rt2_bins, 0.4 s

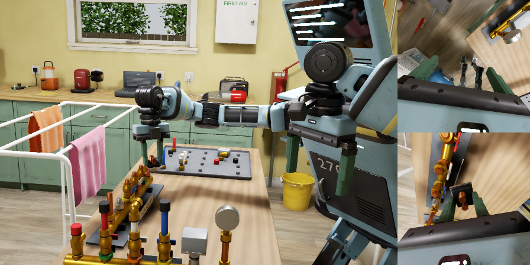R 564 -381 179, 0 14 -99, -100 7 1, 38. L 487 209 323, 0 0 -100, 0 -100 0, 110. Base. Camera 984 629 556, -49 -84 -25, -87 50 4

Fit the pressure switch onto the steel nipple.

0 175 147 124 129 127 70 197 128 128 128 128 128 128 0 128 128 128
